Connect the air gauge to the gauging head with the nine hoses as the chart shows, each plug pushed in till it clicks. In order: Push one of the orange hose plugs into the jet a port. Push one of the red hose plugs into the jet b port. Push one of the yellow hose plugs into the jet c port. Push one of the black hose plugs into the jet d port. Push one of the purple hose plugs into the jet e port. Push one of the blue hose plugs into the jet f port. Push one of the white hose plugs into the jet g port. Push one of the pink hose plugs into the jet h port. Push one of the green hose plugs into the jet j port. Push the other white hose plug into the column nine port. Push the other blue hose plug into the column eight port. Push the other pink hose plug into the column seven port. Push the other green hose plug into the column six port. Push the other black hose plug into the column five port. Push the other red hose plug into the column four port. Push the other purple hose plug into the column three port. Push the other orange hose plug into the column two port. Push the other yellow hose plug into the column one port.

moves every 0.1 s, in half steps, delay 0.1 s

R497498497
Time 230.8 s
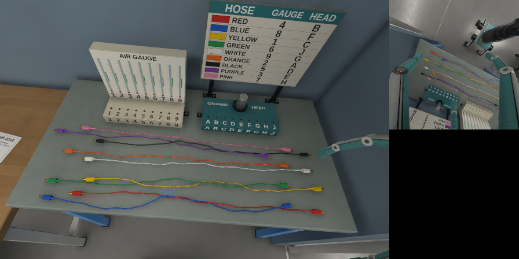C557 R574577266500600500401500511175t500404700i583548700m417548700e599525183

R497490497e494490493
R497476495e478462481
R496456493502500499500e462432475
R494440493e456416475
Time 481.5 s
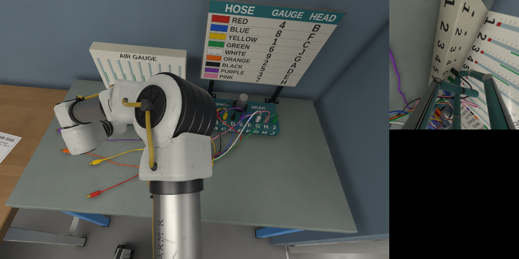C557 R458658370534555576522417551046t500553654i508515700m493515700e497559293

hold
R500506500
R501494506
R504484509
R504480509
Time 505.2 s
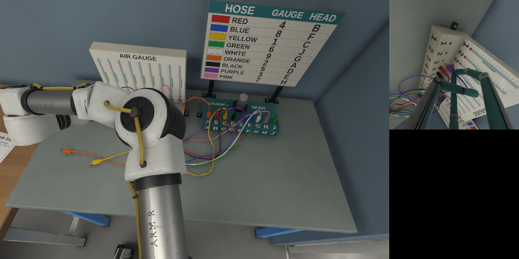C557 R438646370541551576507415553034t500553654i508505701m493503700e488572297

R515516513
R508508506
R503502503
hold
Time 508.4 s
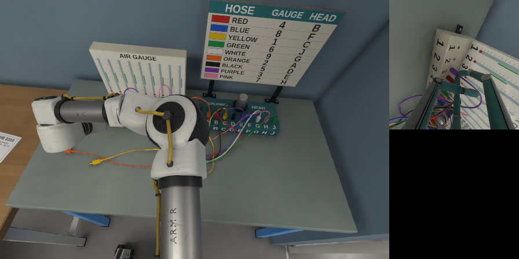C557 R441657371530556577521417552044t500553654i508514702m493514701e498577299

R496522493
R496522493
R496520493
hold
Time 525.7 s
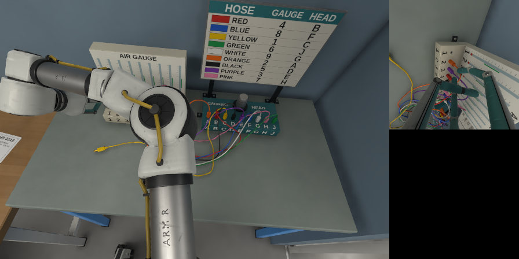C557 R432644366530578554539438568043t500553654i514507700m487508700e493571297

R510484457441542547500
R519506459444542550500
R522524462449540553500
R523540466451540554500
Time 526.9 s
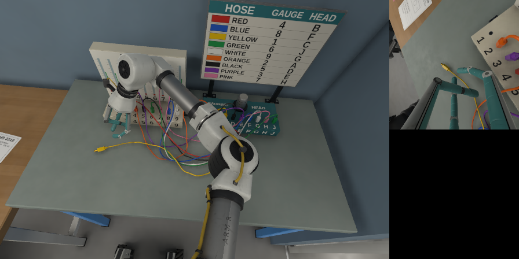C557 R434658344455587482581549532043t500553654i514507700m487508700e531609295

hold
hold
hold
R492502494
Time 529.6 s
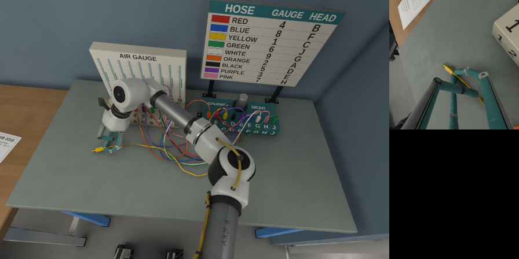C557 R426670335452586481580551531033t500553654i507503700m492503700e531617294

Rm512500497
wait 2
R498494500
R498486500501498496500
R495470503504494491500
R491456506508488482500
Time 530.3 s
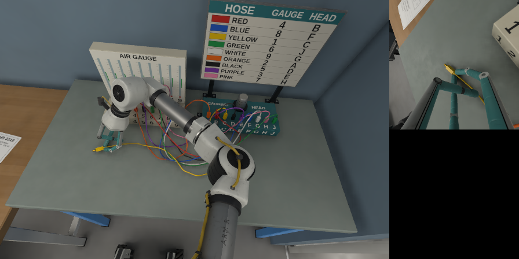C557 R426669335453586481581550531034t500553654i508505700m493504701e530616294

R486444509514480470500
R484438512520474461500
R481438515525468455500
R481442515528466452500
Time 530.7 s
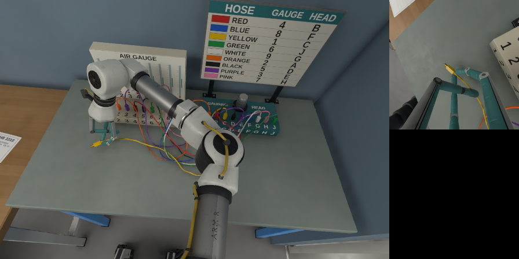C557 R426661338472595484583532545035t500553654i508505700m493505701e521605298

R481448517530466452500
R482452519532468452500
R485456522534468453500
R485460524537468455500
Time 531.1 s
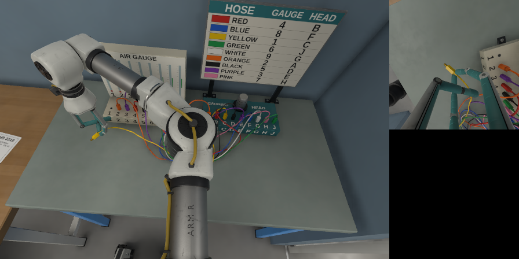C557 R425653342502600499576499565035t500553654i508505700m493505701e504589301

R486466530540466458500
R487470532541466458500
R488478536542466459500
R491484539544466461500
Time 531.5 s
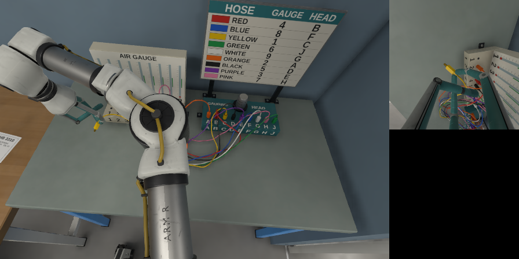C557 R424647349525594525557465574035t500553654i508505700m493505701e490577299

R493492541547466464500
R495500542548466466500
R496508544548468468500
R499516548549468472500
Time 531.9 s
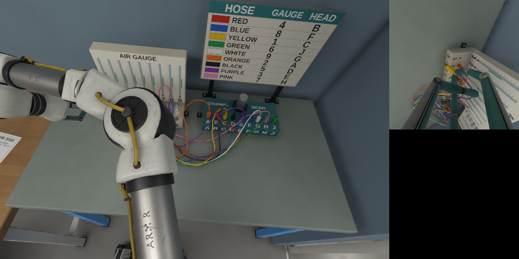C557 R424645359536575555531435569035t500553654i508505700m493504701e483571296

R501522549546472475500
R505526548539476481500
R504524542526484488500
R504520534515490492500
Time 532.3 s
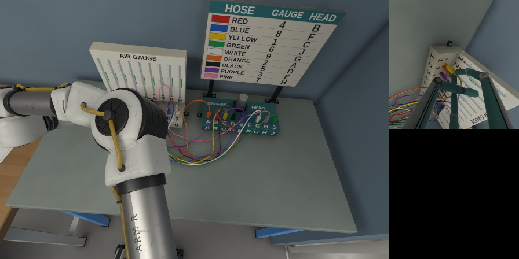C557 R425647369535553577510416553035t500553654i508505700m493504701e479570295

R501514522
R501508512
hold
hold
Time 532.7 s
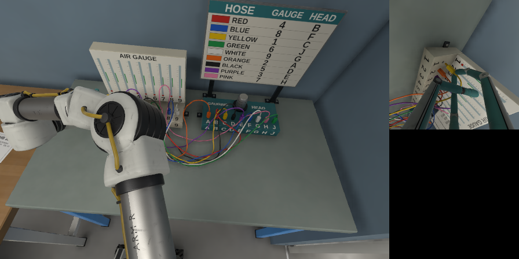C557 R425650374533549581507413550035t500553654i508505700m493504701e478572295

hold
R497502497496500501500
R495506497494500499500
R496506499494500499500
R498506500
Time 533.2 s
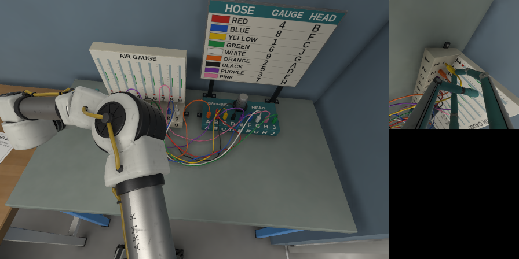C557 R425650374533550580507414551035t500553654i508505700m493504701e478573295

R502504501
R502504501
R502508500
R497512497
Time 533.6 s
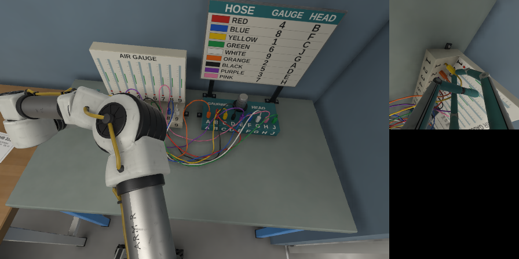C557 R425652374533551579507415552035t500553654i508506700m493505701e478574296

R497512495
R497510497
hold
hold
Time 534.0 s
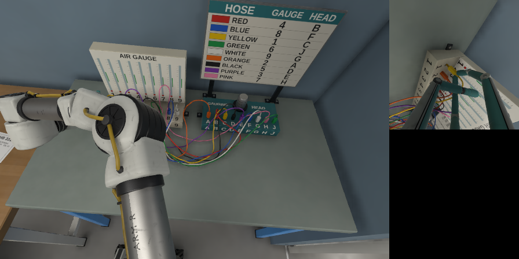C557 R425653374533551579507415552038t500553654i507510700m492508701e477574296

hold
R498500499
R498496499
R498490499
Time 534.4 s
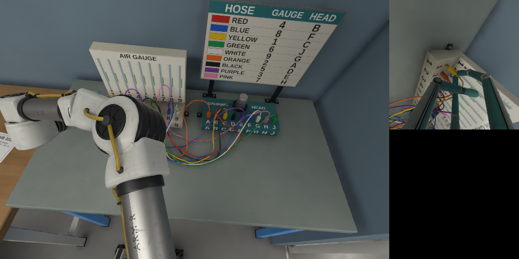C557 R425653374533551579507415552039t500553654i507511700m492509701e477574296

R500484500
R500482500
R500484498
hold
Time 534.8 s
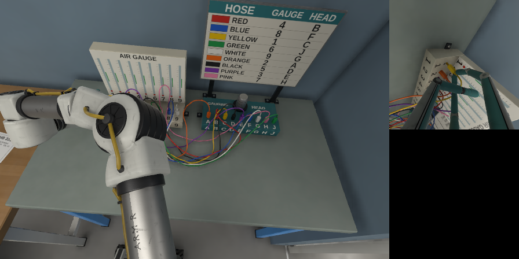C557 R425651374533552579507415553035t500553654i508507700m493505701e478573296

hold
R498496499
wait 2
R500498498
hold
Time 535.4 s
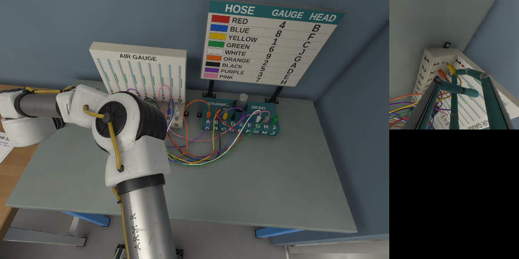C557 R425650374533552579507415553035t500553654i508507700m493505701e478573295

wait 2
R498500492496500491500
R497502488492500483500
R495502489492500485500
R497504495
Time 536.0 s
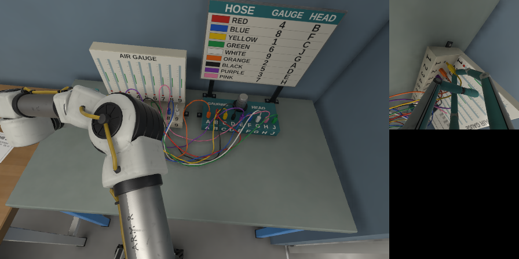C557 R425650373536552578502416555035t500553654i508507700m493505701e476573295

R500504500
R502504501500500498500
R502504501
R502504501
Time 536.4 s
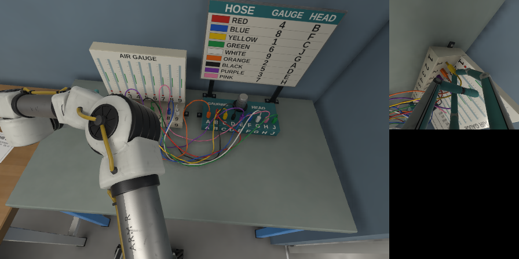C557 R425651373537552577500417556035t500553654i508507700m493505701e475574295

R502506500
R499510496
hold
R497508495
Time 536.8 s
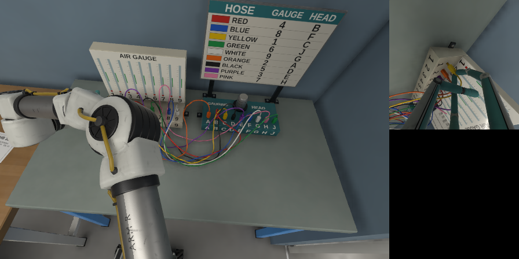C557 R425653374538552577500417556036t500553654i508508700m493505701e475574295

hold
R500504498
hold
hold
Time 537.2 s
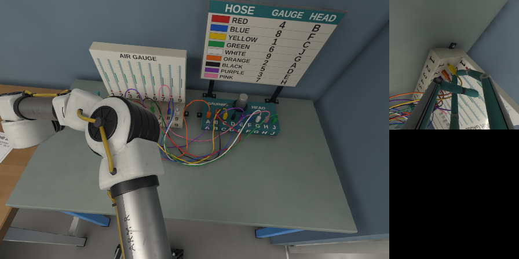C557 R425653373538552577500417556037t500553654i507509700m492506701e475575295

R499506496499500513500
R501510496502500526500
R501516494502500534500
R503520493501500533500
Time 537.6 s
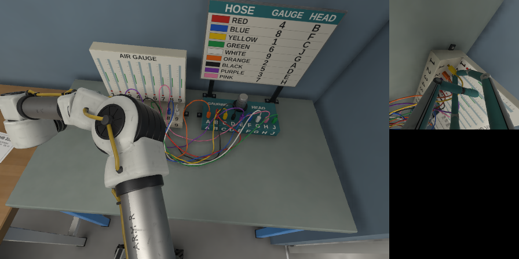C557 R425654373533554578507417555038t500553654i507510700m492508701e477575296

R499524494499500523500
R498530492
R496534493
R495534495498500500500
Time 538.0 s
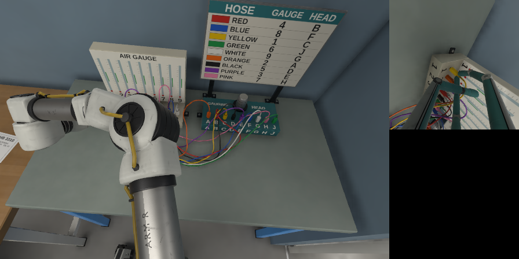C557 R425656372526557578518417554045t500553654i508515701m492515702e483575297

R495532495
R497524495
R497522495
R496520493
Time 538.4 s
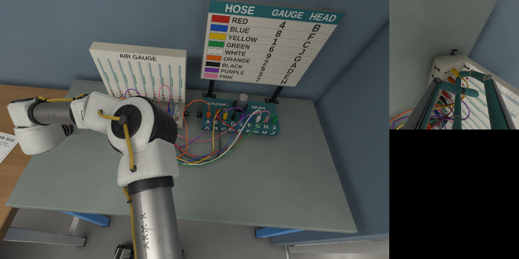C557 R425658372526555579518417553049t500553654i508518701m493519701e482576297

hold
hold
hold
R499506502
R502492508
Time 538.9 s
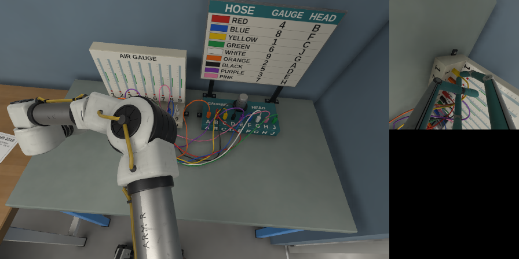C557 R424659371527555579518417553050t500553654i508519701m493519702e482576297

R503484512
R503480512
R502484508i489492496m512491496
Ri489498497m512497496
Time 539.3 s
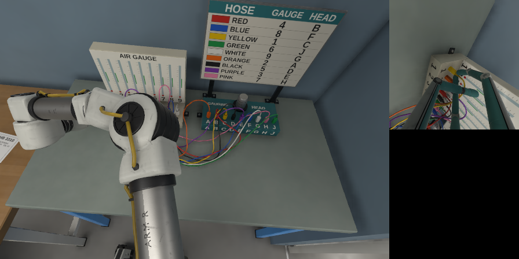C557 R425656373526557578518418554037t500553654i508508700m493508701e484575297

Ri490502497m511501497
hold
hold
Ri507504500m493504500
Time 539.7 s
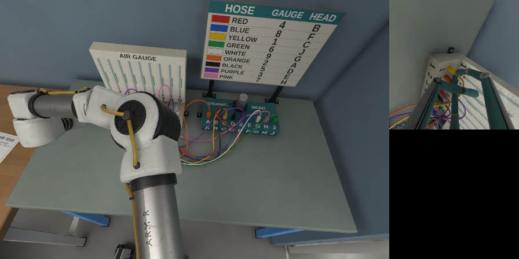C557 R425655373526557578518418555036t500553654i508507700m493507701e484574297

Ri510506500m489506500
Ri513507500m487507500
Ri504500500m496501500
Ri497496500m503497499
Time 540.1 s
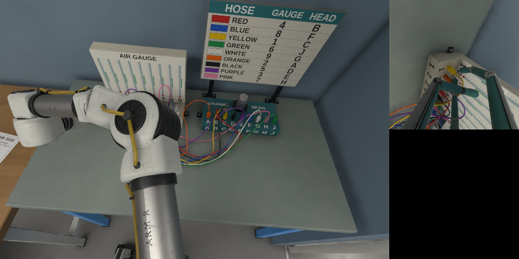C557 R425655374526557578518418554053t500553654i519513700m482513701e484574297

Ri494495500m505495499
hold
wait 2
R497492495
R495482489
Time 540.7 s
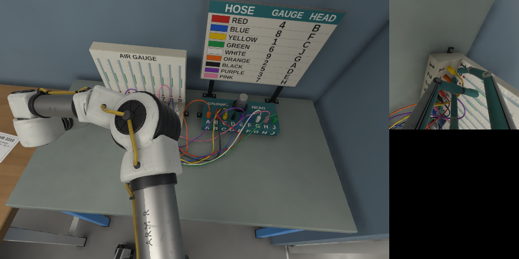C557 R425655374526557578518418554044t500553654i514508700m486508700e484574297

R493464479498500500500
R492444465496500501500
R490420447492500502500
R488404429489500505500
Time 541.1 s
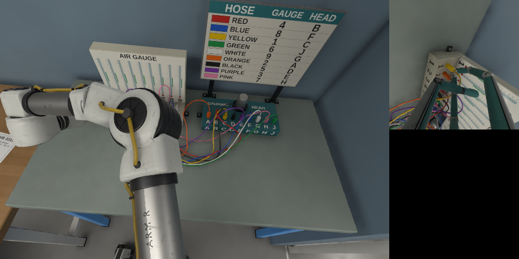C557 R424650371526558577518419555044t500553654i514508700m486508700e485571296

R488394411483500506500
R491394397479500507500e531444483
R496400392477500505500
R498410394477502505500
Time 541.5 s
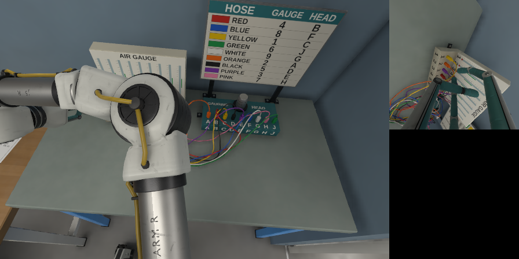C557 R422633356523566572521424562044t500553654i514508700m486508700e490559293

R502424409481502505500
R500440428484502504500
R502458454488500503500
R500474473
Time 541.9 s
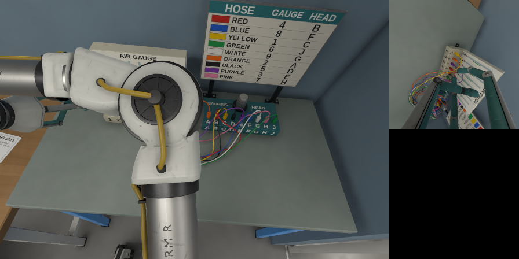C557 R422620339521574564523433571044t500553654i514508700m486508700e495552290

R499486488496500501500
hold
hold
hold
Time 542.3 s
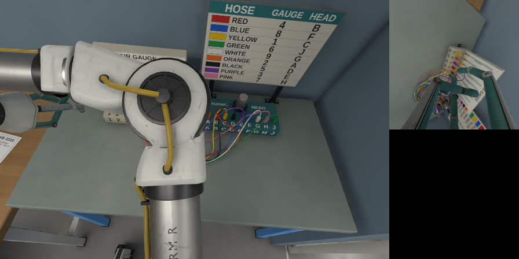C557 R423617336520577561524436573044t500553654i514508700m486508700e496550289

Rt500491512i513508500m487508500
Rt500480521i520511502m480511502
Rt500480520i526515504m474515504
R498498499t500477518i527515501m473515501
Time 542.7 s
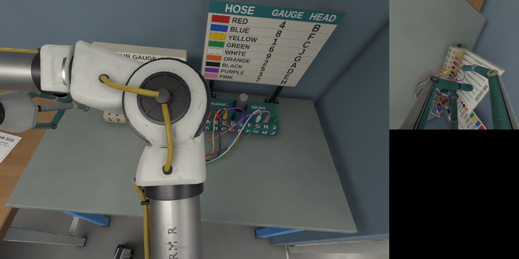C557 R423617336520577561524436573058t500538671i530517702m470517702e496550289

Rt500476516i527516499m473516499
Rt500474515i525514498m475514498
Rt500473513i517510499m483510499
Rt500472511i513507499m488507499
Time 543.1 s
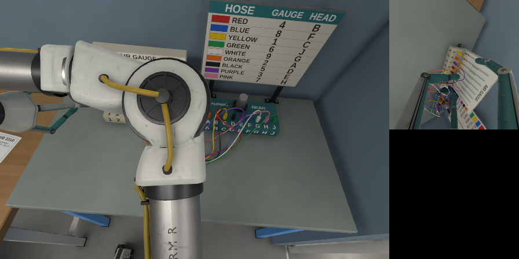C557 R423617336520577561524436573089t500506693i564537702m436537702e496550289

Rt500471509i511506499m490506499
Rt500470506i510506499m490506499
Rt500469504i509506499m491505499
Rt500469502i507504499m493504499
